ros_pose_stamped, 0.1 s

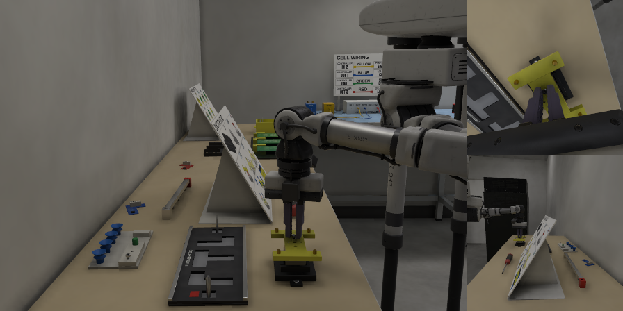R 579 46 75, 1 1 -100, -74 67 0, 9. Base. Camera 1064 829 436, -40 -89 -21, -91 42 -2
pose: {position: {x: 0.5793, y: 0.0460, z: 0.0754}, orientation: {x: -0.405, y: 0.914, z: 0.002, w: 0.005}}
gripper: {position: 0.0095}
base: {forward: 0.0000, left: 0.0000, turn_left: 0.000}

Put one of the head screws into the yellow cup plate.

pose: {position: {x: 0.5782, y: 0.0453, z: 0.0755}, orientation: {x: -0.181, y: 0.984, z: 0.003, w: 0.001}}
gripper: {position: 0.0000}
base: {forward: -0.0002, left: -0.0002, turn_left: 0.000}
